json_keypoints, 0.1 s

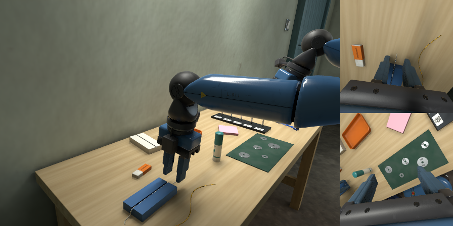R 493 -10 957, 32 19 -93, -19 -95 -26, 94. L 517 365 839, 8 3 -100, -96 -26 -9, 32. Camera 135 674 1167, 76 -57 -32, -59 -81 3
{"right": {"points": [454.8, -33.1, 1068.8, 504.2, 43.6, 972.3, 482.2, -64.3, 942.6]}, "left": {"points": [506.9, 361.5, 958.4, 491.7, 358.6, 836.6, 541.5, 371.9, 841.1]}}

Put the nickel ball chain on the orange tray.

{"right": {"points": [454.4, -33.3, 1069.0, 503.8, 43.4, 972.4, 481.8, -64.4, 942.7]}, "left": {"points": [517.9, 365.5, 944.3, 493.9, 358.8, 824.1, 543.9, 372.1, 824.5]}}
